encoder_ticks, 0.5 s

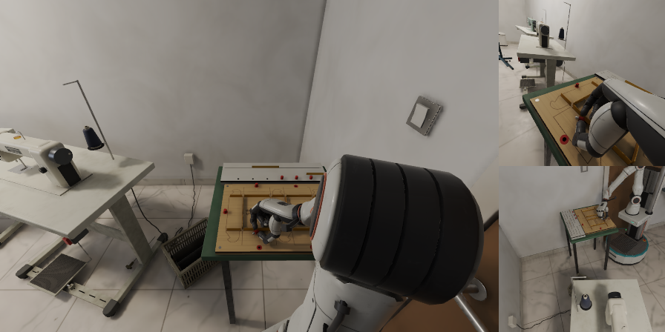R joints 44 -1 142 57 58 -115, 447 -90 827, 9 39 -92, 98 11 14, 3, tips 24 49 154, 25 86 157, 9 61 105, -14 57 94, -30 55 84. Torso joints 390. Base. Head -23 36. Camera 21 122 1473, 75 -32 -59, -39 -92 0
2544,2042,3659,2694,2713,743,3,24,49,154,25,86,157,9,61,105,-14,57,94,-30,55,84,390,0,0,2048,1787,2457

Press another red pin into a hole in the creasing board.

2537,2047,3656,2701,2708,743,4,24,48,154,25,86,157,9,62,105,-15,57,94,-30,56,84,390,0,0,2048,1787,2457
